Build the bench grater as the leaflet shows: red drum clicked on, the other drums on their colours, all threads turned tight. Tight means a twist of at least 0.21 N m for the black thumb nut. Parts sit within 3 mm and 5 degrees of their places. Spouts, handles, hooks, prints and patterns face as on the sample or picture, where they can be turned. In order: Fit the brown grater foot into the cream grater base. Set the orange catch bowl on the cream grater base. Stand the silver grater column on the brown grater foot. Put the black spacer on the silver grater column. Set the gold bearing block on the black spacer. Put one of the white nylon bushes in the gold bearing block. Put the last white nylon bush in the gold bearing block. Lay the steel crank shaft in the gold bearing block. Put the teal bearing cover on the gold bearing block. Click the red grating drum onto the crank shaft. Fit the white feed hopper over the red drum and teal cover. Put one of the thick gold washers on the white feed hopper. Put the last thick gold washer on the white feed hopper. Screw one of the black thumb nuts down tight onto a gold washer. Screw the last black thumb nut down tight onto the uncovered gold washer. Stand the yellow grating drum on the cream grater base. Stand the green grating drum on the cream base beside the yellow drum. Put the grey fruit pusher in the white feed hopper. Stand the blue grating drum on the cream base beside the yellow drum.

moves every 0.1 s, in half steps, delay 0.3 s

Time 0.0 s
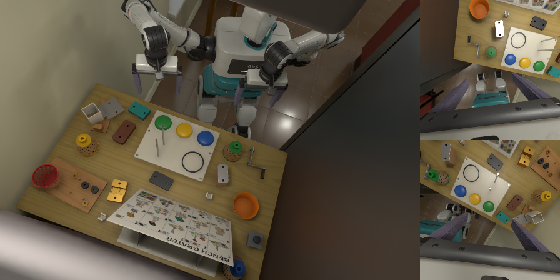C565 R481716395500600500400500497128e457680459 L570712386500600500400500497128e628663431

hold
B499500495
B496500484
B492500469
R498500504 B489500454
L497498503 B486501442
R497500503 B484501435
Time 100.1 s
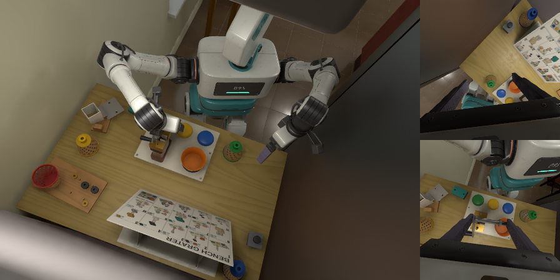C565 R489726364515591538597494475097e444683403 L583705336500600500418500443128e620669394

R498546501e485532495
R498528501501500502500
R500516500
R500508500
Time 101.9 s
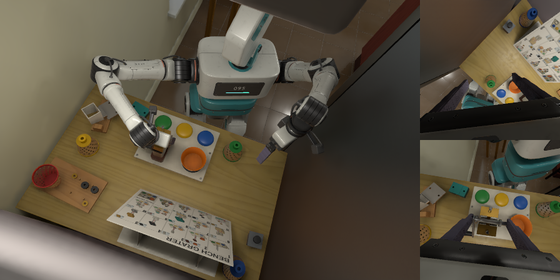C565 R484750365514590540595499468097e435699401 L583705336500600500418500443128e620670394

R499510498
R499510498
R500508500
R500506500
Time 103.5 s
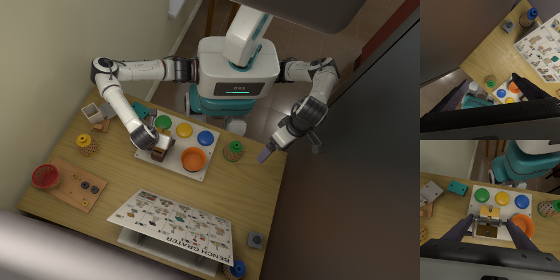C565 R484754365514590541595499468097e434701401 L583705336500600500418500443128e620670394

hold
hold
hold
R500500500500500500510
R500500500500500500509
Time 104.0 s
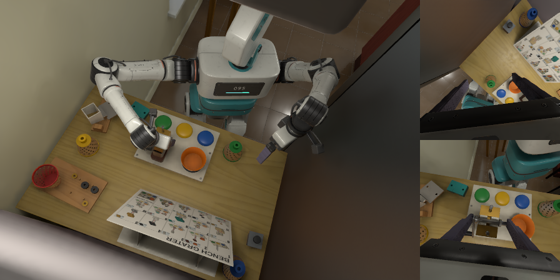C565 R484754365514590540595499468097e434701401 L583705336500600500418500443128e620670394

hold
hold
hold
hold
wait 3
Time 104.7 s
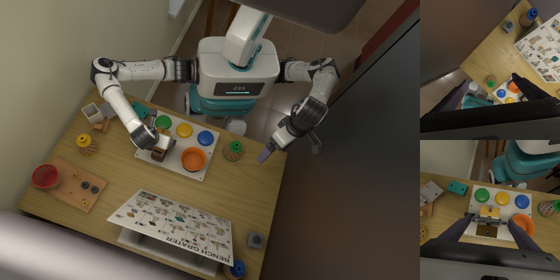C565 R484754365514590540595499468106e434701401 L583705336500600500418500443128e620670394

hold
hold
hold
hold
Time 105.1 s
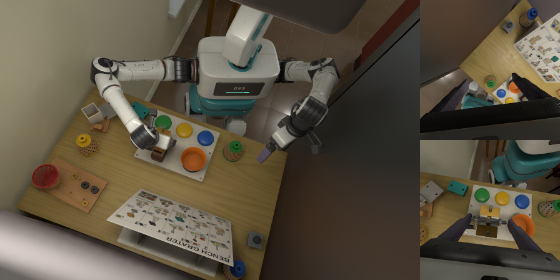C565 R484754365514590540595499468106e434701401 L583705336500600500418500443128e620670394

hold
hold
hold
hold
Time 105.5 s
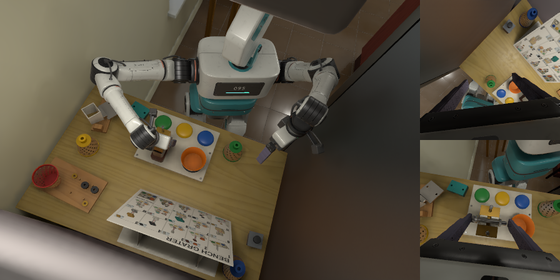C565 R484754365514590540595499468106e434701401 L583705336500600500418500443128e620670394

hold
hold
R500498500
R500486500
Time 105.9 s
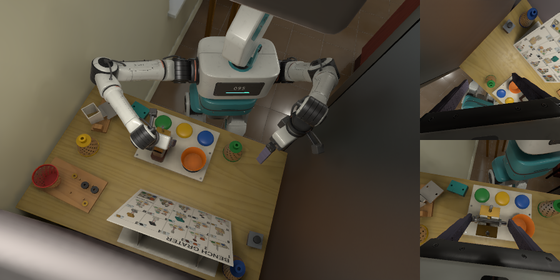C565 R484754365514590540595499468106e434701401 L583705336500600500418500443128e620670394

R500474500
R500464500
R500456500
R502458499
R500464500
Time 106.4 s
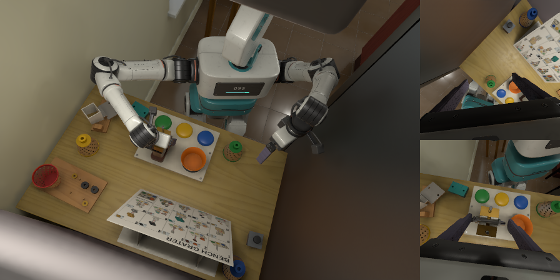C565 R484750365514590540595499468106e434700401 L583705336500600500418500443128e620670394

R500474500
R500484500
hold
hold
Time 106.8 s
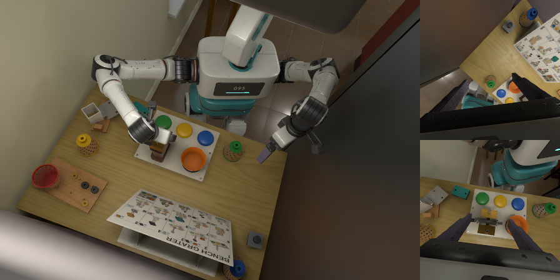C565 R484741365514590540595499468106e436697400 L583705336500600500418500443128e620670394

R500500500
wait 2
B499500499
B491500494
B476500484
B461501474
